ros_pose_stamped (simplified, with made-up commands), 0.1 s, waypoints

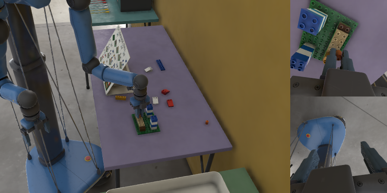R 229 -231 929, 0 0 -100, 0 -100 0, 94. L 438 251 843, 0 0 -100, -39 -92 0, 14. Base. Camera 1148 -680 1969, -45 62 -65, 79 62 4
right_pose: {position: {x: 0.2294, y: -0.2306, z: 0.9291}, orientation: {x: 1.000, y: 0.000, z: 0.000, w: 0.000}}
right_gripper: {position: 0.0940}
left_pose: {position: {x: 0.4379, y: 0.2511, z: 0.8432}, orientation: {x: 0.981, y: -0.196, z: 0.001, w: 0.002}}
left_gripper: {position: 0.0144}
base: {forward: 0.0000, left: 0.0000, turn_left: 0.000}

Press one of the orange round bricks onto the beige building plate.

right_pose: {position: {x: 0.2295, y: -0.2308, z: 0.9289}, orientation: {x: 1.000, y: 0.000, z: 0.000, w: 0.000}}
left_pose: {position: {x: 0.4377, y: 0.2513, z: 0.8432}, orientation: {x: 0.981, y: -0.196, z: 0.001, w: 0.002}}
left_gripper: {position: 0.0003}
base: {forward: -0.0001, left: 0.0005, turn_left: 0.000}
